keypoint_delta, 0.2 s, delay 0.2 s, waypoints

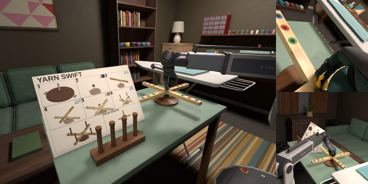R 188 303 877, -1 100 1, 41 0 91, 18, tips 9 32 121, 25 63 123, 6 67 123, -8 28 65, -16 30 56. Base. Camera 400, 0 36 93, 100 0 0

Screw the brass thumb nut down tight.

R501500500502500517505500481t513523491i496488497m500484494r500500498l500500501 B500500500
